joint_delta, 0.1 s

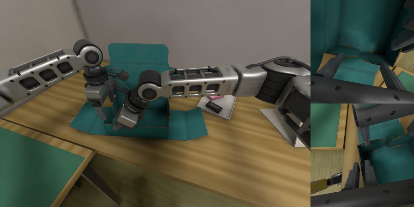R joints 85 18 -95 103 81 -50 6, 397 108 893, 9 57 -82, 99 -15 0, 14. L joints 77 35 -73 93 80 -99 -43, 475 153 903, 1 0 -100, -99 15 -1, 87. Torso joints 363. Base. Head -4 43. Camera 121 -6 1242, 73 -5 -68, -7 -100 0

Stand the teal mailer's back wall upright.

R532588528580522467551500 L489500493500492511500501 B500500500
